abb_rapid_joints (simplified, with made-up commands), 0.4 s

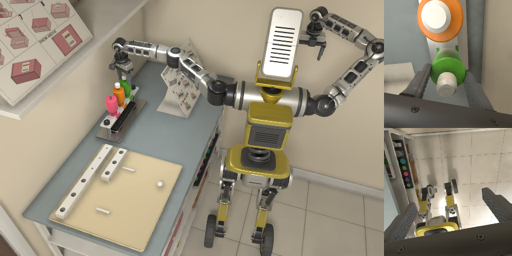R joints 144 40 -111 101 -48 98 -124, 366 -170 416, 0 0 -100, 0 -100 0, 110. L joints 99 46 87 42 -96 -93 64, 271 736 215, 0 0 -100, 47 88 0, 55. Torso joints 424. Base. Camera -1074 164 1250, 71 11 -70, 17 -99 2
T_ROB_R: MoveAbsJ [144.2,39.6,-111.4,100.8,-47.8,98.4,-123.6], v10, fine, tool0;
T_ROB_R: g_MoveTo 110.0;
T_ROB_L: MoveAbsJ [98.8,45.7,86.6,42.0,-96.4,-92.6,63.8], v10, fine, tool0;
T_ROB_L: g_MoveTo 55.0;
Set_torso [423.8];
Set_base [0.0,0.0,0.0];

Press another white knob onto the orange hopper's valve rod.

T_ROB_L: MoveAbsJ [99.0,45.6,86.4,42.1,-96.4,-92.7,63.7], v10, fine, tool0;
T_ROB_L: g_MoveTo 68.0;
